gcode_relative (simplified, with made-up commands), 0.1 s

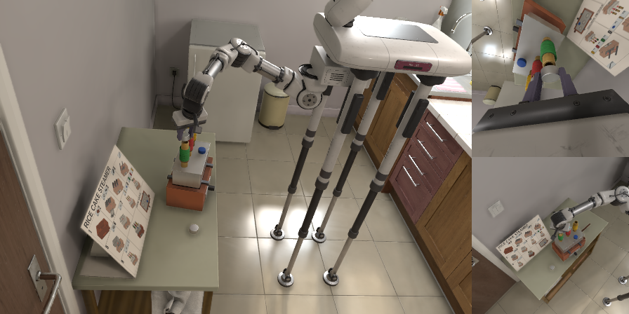R 745 274 332, 15 -24 -96, 87 50 0, 34. Base. Camera 715 1347 1113, -12 -77 -62, -99 6 12

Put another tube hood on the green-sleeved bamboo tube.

G91 G1 X0.5 Y-0.5 Z-2.0 A0.0 B0.0 C0.0 S31.1
